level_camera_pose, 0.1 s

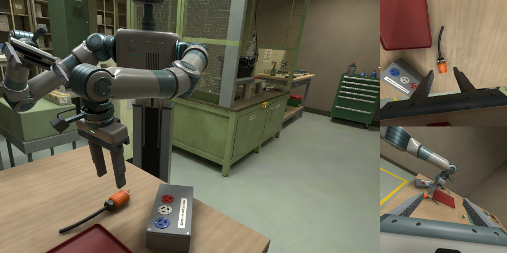R -430 124 724, 64 31 -70, -57 -41 -71, 128. L -181 349 547, 6 98 19, -84 -5 54, 64. Camera 451, 3 33 94, 100 -8 0
R393531431564531430443459429128 L455587387506598519416495554064

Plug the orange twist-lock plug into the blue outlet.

L455593386510598518416499554064
